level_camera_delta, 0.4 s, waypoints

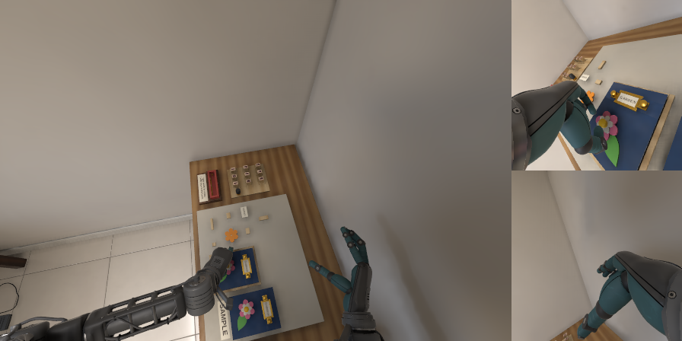R 185 558 96, -46 38 80, 66 -46 59, 96, tips 15 -12 123, 21 106 124, 4 106 125, -13 107 122. L -108 830 88, -5 100 -2, -31 -3 -95, 15, tips 17 -26 107, 17 -66 109, 7 -44 64, -10 -42 57. Base. Camera 901, 0 87 50, 100 0 0

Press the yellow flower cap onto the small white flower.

R500500500 L488433487509500493510t500506499i499491499m500500509r500501508 B500500500
